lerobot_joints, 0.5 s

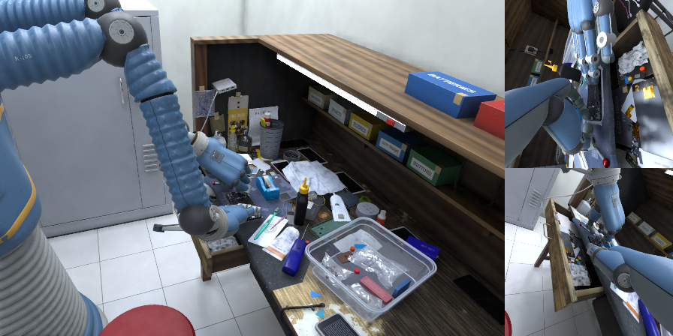R joints 104 -9 -27 96 -57 60 20, 699 -304 730, 20 -1 -98, 63 77 12, 47, tips 92 165 119, 47 232 152, 8 245 162, -30 231 155. L joints 105 -13 27 79 35 31 -96, 816 -53 779, 47 35 -81, -60 80 0, 1, tips 29 -56 176, 32 -94 178, 11 -70 119, -19 -65 107. Torso joints 276. Camera 415 -1060 1515, 36 78 -51, 92 -38 6
{"right_j1.pos": 104.1, "right_j2.pos": -8.5, "right_j3.pos": -27.2, "right_j4.pos": 96.2, "right_j5.pos": -56.9, "right_j6.pos": 60.1, "right_j7.pos": 19.7, "right_grip.pos": 31, "right_thumb_x.pos": 91.7, "right_thumb_y.pos": 165.0, "right_thumb_z.pos": 118.8, "right_index_x.pos": 46.9, "right_index_y.pos": 231.7, "right_index_z.pos": 151.7, "right_middle_x.pos": 7.7, "right_middle_y.pos": 244.8, "right_middle_z.pos": 162.5, "right_ring_x.pos": -30.2, "right_ring_y.pos": 230.9, "right_ring_z.pos": 155.1, "left_j1.pos": 104.9, "left_j2.pos": -12.7, "left_j3.pos": 26.5, "left_j4.pos": 78.7, "left_j5.pos": 35.0, "left_j6.pos": 31.2, "left_j7.pos": -96.2, "left_grip.pos": 0, "left_thumb_x.pos": 29.5, "left_thumb_y.pos": -55.7, "left_thumb_z.pos": 176.3, "left_index_x.pos": 32.5, "left_index_y.pos": -94.4, "left_index_z.pos": 178.4, "left_middle_x.pos": 10.7, "left_middle_y.pos": -70.2, "left_middle_z.pos": 119.2, "left_ring_x.pos": -18.6, "left_ring_y.pos": -64.9, "left_ring_z.pos": 106.5, "t1.pos": 276.3}

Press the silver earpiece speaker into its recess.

{"right_j1.pos": 104.2, "right_j2.pos": -9.2, "right_j3.pos": -27.4, "right_j4.pos": 95.9, "right_j5.pos": -57.7, "right_j6.pos": 58.9, "right_j7.pos": 20.8, "right_grip.pos": 30, "right_thumb_x.pos": 91.8, "right_thumb_y.pos": 165.0, "right_thumb_z.pos": 118.8, "right_index_x.pos": 46.9, "right_index_y.pos": 232.4, "right_index_z.pos": 150.8, "right_middle_x.pos": 8.0, "right_middle_y.pos": 241.7, "right_middle_z.pos": 165.5, "right_ring_x.pos": -30.4, "right_ring_y.pos": 230.5, "right_ring_z.pos": 155.3, "left_j1.pos": 105.5, "left_j2.pos": -12.6, "left_j3.pos": 26.8, "left_j4.pos": 79.8, "left_j5.pos": 34.9, "left_j6.pos": 31.7, "left_j7.pos": -95.9, "left_grip.pos": 1, "left_thumb_x.pos": 29.5, "left_thumb_y.pos": -55.8, "left_thumb_z.pos": 176.3, "left_index_x.pos": 32.5, "left_index_y.pos": -94.0, "left_index_z.pos": 178.4, "left_middle_x.pos": 10.6, "left_middle_y.pos": -70.4, "left_middle_z.pos": 119.4, "left_ring_x.pos": -18.7, "left_ring_y.pos": -65.2, "left_ring_z.pos": 106.0, "t1.pos": 276.2}
